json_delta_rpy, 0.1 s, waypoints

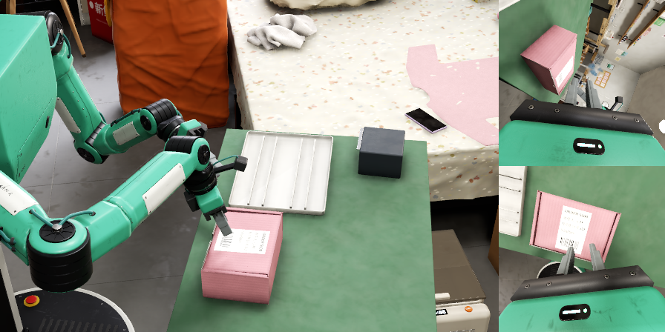R 590 -137 158, 30 12 -95, 39 -92 0, 30. L 541 42 166, 75 -61 -26, 32 -1 95, 16. Base. Camera 843 -1443 1290, -12 80 -59, 99 13 -2

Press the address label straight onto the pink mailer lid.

{"right": {"position": {"x": -2.3, "y": -59.2, "z": 33.6}, "rotation": {"roll": 0.3, "pitch": 0.0, "yaw": 0.6}}, "left": {"position": {"x": -0.5, "y": -0.4, "z": -0.9}, "rotation": {"roll": 0.0, "pitch": -0.1, "yaw": 0.0}}, "base": {"forward": -0.5, "left": -0.5, "turn_left": 0.0}}
